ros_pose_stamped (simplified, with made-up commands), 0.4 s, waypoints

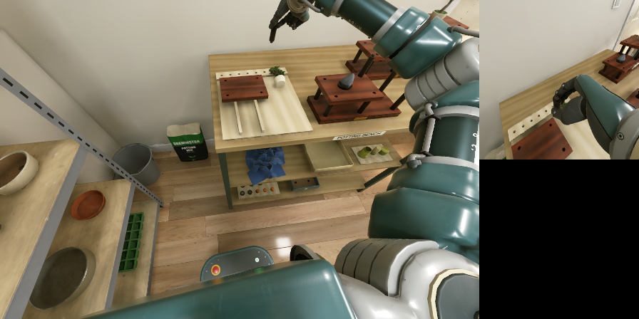R 734 -261 1069, 53 36 -76, 57 -82 0, 12, tips 15 33 124, 24 59 125, 6 61 125, -10 43 56, -22 42 50. Base. Camera 121 -18 1303, 51 -11 -85, -20 -98 0
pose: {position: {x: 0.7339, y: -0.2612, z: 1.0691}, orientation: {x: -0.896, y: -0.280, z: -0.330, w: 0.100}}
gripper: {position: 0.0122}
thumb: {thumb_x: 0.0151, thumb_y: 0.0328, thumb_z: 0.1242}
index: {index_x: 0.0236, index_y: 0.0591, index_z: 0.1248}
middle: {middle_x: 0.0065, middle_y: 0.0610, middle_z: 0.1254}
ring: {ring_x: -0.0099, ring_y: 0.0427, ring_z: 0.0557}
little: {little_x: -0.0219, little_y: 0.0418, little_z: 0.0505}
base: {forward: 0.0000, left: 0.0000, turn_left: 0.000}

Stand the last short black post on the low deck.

pose: {position: {x: 0.6444, y: -0.3843, z: 1.0736}, orientation: {x: -0.915, y: -0.219, z: -0.330, w: 0.076}}
gripper: {position: 0.0000}
thumb: {thumb_x: 0.0162, thumb_y: 0.0394, thumb_z: 0.1215}
index: {index_x: 0.0229, index_y: 0.0564, index_z: 0.1242}
middle: {middle_x: 0.0063, middle_y: 0.0579, middle_z: 0.1242}
ring: {ring_x: -0.0101, ring_y: 0.0430, ring_z: 0.0557}
little: {little_x: -0.0212, little_y: 0.0410, little_z: 0.0509}
